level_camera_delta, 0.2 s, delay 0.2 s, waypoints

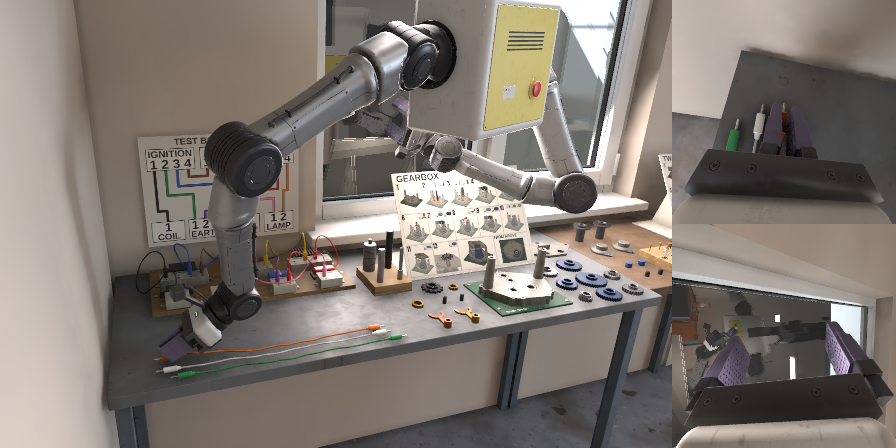R 166 226 1447, -75 -48 46, 10 -76 -64, 94. L -318 619 916, -78 56 -29, -35 0 94, 9. Base. Camera 1411, 1 35 94, 100 -3 0

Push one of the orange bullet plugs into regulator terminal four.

R499500500500499499500 L530420550511476479491 B500500501
